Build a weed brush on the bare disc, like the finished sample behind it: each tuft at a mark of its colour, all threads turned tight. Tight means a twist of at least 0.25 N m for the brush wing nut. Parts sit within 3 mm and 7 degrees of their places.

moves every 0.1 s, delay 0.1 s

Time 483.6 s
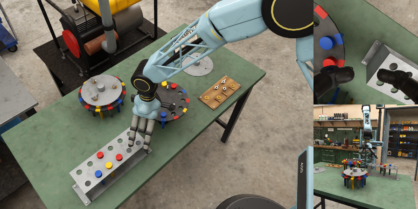C554 R488715377500600500470500405036t500469657i530620661m500529660r470622660e562562348

R461507460500493500500e475513483
R462507460500493501500e476514484
R463507460499493501500e477515483
R463507459500493501500e477516483
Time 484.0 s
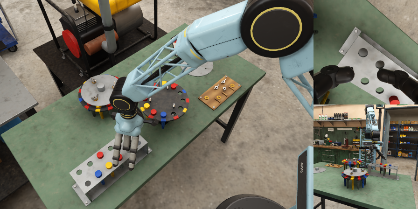C554 R471718359500600500481500402036t500469657i530625657m500529660r470624657e552568341

R463507460500493500500e477517483
R464507462500493500500
R469505469500494501500
R479504477500496501500
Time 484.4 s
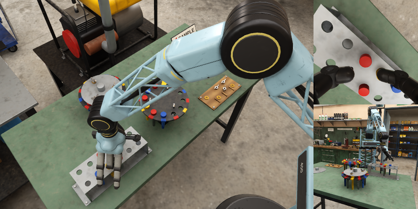C554 R456721344501600500490500400036t500469657i530625657m500529660r470624657e543575334

R488502487500498501500
hold
R498500499
hold
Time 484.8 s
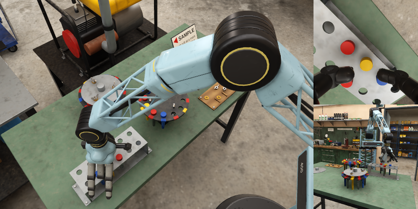C554 R453722340500600500492500400036t500469657i530625657m500529660r470624657e541576333

hold
R501509500
R501517500t500502501m500498500
R501521500t500505501m500494500
R500516500t500509500m500491499
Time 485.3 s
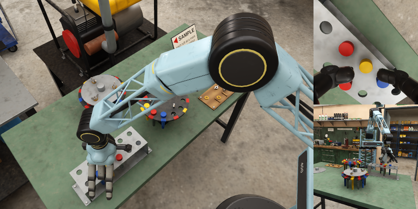C554 R453727340500600500492500400033t500471658i530624657m500527660r470624657e539579333

R501510500t500510500m500495500
Rt500503500m500495500
R500501500t500497499m500498499
R500501500t500499498i500496503m500492496r500496504
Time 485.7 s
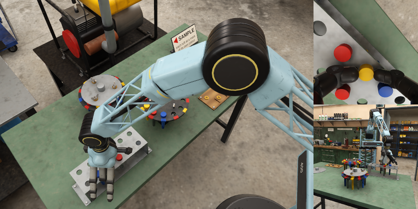C554 R453730340500600500492500400023t500477658i530624657m500522661r470624657e538581334

Rt500503497i500493506m500488494r500493506
Rt500506496i500493506m500488494r500493506
R500499500t500508497i500492506m500488496r500492506
R500495500t500508497i500492506r500492506
